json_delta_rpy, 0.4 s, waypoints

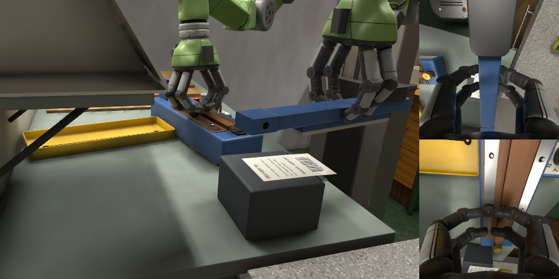R 553 100 77, -2 17 -99, -100 -7 0, 16, tips 19 -16 130, 18 15 130, -18 9 128, -18 -10 128. L 483 396 160, 0 0 -100, 1 100 0, 29, tips 18 22 146, 18 -23 146, -18 -23 146, -18 22 146. Base. Camera 926 731 292, -50 -79 -35, -85 52 5

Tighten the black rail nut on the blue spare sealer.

{"right": {"position": {"x": 15.8, "y": -7.2, "z": -1.8}, "rotation": {"roll": 0.2, "pitch": -0.1, "yaw": -56.0}, "grip": 0.01, "thumb": {"thumb_x": 0.0, "thumb_y": 3.5, "thumb_z": -1.6}, "index": {"index_x": 0.0, "index_y": -6.4, "index_z": -2.7}, "middle": {"middle_x": 0.0, "middle_y": -0.5, "middle_z": -0.5}, "ring": {"ring_x": 0.0, "ring_y": 1.0, "ring_z": -1.0}}, "left": {"position": {"x": 0.1, "y": 0.0, "z": 1.2}, "rotation": {"roll": 0.1, "pitch": 0.0, "yaw": 0.0}, "grip": 0.11, "thumb": {"thumb_x": -0.1, "thumb_y": -33.1, "thumb_z": -17.0}, "index": {"index_x": 1.0, "index_y": 46.0, "index_z": -28.0}, "middle": {"middle_x": 1.0, "middle_y": 46.0, "middle_z": -28.0}, "ring": {"ring_x": 1.0, "ring_y": -45.9, "ring_z": -29.0}}, "base": {"forward": 0.1, "left": 0.0, "turn_left": 0.0}}
